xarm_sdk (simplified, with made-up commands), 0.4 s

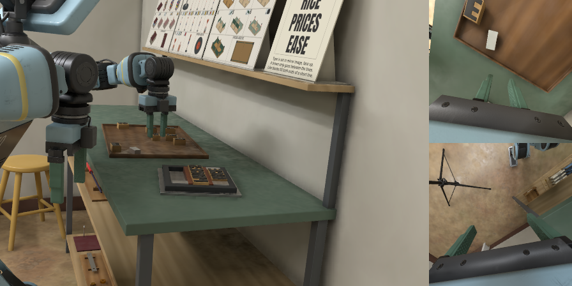R 380 -305 118, 0 0 -100, 0 100 0, 110. L 432 369 87, 1 1 -100, 80 60 1, 34. Base. Camera 665 -1147 410, -3 98 -22, 100 5 8
right.set_servo_cartesian([379.9, -305.4, 117.7, 180.0, 0.0, 180.0])
right.set_gripper_position(850)
left.set_servo_cartesian([431.8, 369.0, 87.4, 179.2, 0.0, 126.9])
left.set_gripper_position(261)
base.move(0.0, 0.0, 0.0)

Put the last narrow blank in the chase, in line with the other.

right.set_servo_cartesian([380.2, -304.7, 117.7, 180.0, 0.0, 180.0])
left.set_servo_cartesian([432.0, 369.6, 87.3, 179.3, 0.0, 126.9])
base.move(-22.5, -30.0, 0.0)
